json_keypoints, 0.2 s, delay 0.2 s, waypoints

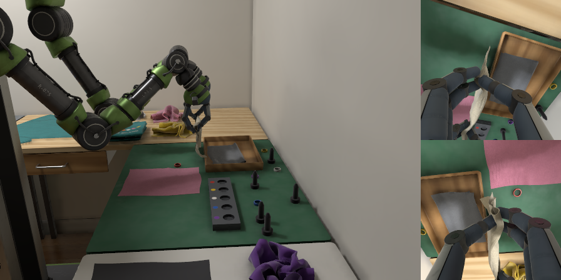R 595 44 138, 0 -1 -100, -100 0 0, 0, tips 0 2 142, 12 15 145, -12 13 146. L 603 191 148, 0 0 -100, 98 18 0, 0, tips 0 -10 139, 12 -24 145, -12 -22 145. Base. Camera 589 -1149 509, 4 94 -33, 100 -5 -2
{"right": {"points": [595.0, 45.1, 258.5, 605.0, 44.4, 138.5, 585.0, 44.5, 138.5], "thumb": [0.0, 1.9, 142.0], "index": [11.5, 15.2, 145.0], "middle": [-11.5, 13.4, 145.7]}, "left": {"points": [603.4, 191.2, 267.6, 613.3, 192.5, 147.6, 593.6, 189.0, 147.6], "thumb": [0.0, -9.9, 139.4], "index": [11.5, -24.2, 145.1], "middle": [-11.5, -21.7, 145.0]}, "base": [0.0, 0.0, 0.000]}

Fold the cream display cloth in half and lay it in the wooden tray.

{"right": {"points": [596.5, 45.2, 244.2, 605.4, 44.5, 124.1, 585.4, 44.6, 124.3], "thumb": [0.0, 7.8, 139.0], "index": [11.5, 11.4, 143.8], "middle": [-11.5, 5.4, 142.6]}, "left": {"points": [600.1, 191.7, 253.4, 609.8, 193.0, 133.4, 590.1, 189.6, 133.4], "thumb": [0.0, -10.8, 138.9], "index": [11.5, -24.8, 145.1], "middle": [-11.5, -19.0, 144.2]}, "base": [0.0, -0.4, 0.000]}
